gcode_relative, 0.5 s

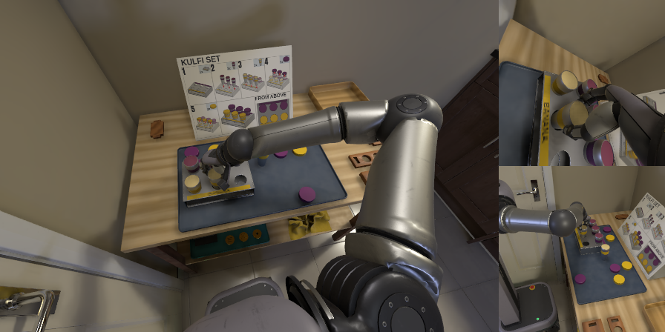R 460 -37 910, -1 0 -100, 76 64 -1, 40, tips 13 11 105, 20 64 105, 6 64 105, -8 36 47. Base. Head -19 55. Camera 119 -25 1424, 54 -19 -82, -33 -94 0

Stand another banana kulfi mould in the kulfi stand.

G91 G1 X-0.1 Y0.7 Z-7.7 A0.0 B0.0 C0.0 S25.7
M100 (thumb) -2.0 -19.9 5.2
M100 (index) 1.6 10.2 1.9
M100 (middle) 0.5 9.4 3.0
